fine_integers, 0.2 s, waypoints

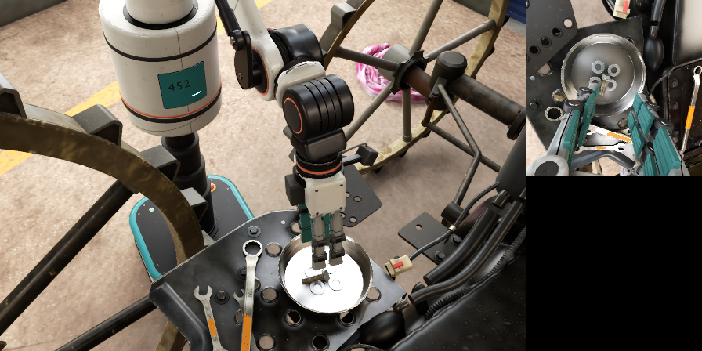R 811 -4 119, 21 0 -98, 95 -22 21, 50. Camera 1165 -289 816, -57 29 -77, 45 89 0
81083,-377,11875,23424,18689,2442,4983

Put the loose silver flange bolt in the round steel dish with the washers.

80928,-354,13186,22885,18265,3400,4984
